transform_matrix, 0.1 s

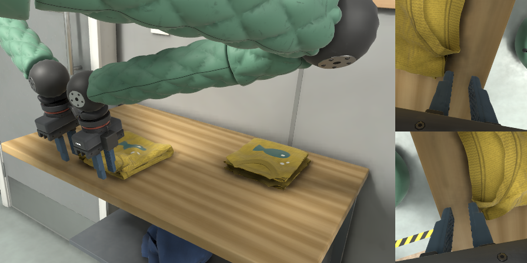R 528 -48 856, 18 0 -98, 98 0 18, 22. L 532 92 858, 18 1 -98, -98 0 -18, 22. Base. Camera -13 -658 1283, 78 51 -37, 56 -82 5
right matrix: -0.003 0.983 0.184 0.528 1.000 0.004 -0.004 -0.048 -0.005 0.184 -0.983 0.856; gripper: 0.022
left matrix: 0.002 -0.983 0.185 0.532 -1.000 -0.001 0.005 0.092 -0.005 -0.185 -0.983 0.858; gripper: 0.022
base: 0.000 0.000 0.000

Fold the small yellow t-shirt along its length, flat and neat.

right matrix: -0.003 0.989 0.145 0.521 1.000 0.003 -0.001 -0.048 -0.002 0.145 -0.989 0.858
left matrix: 0.003 -0.989 0.149 0.524 -1.000 -0.002 0.002 0.093 -0.002 -0.149 -0.989 0.859
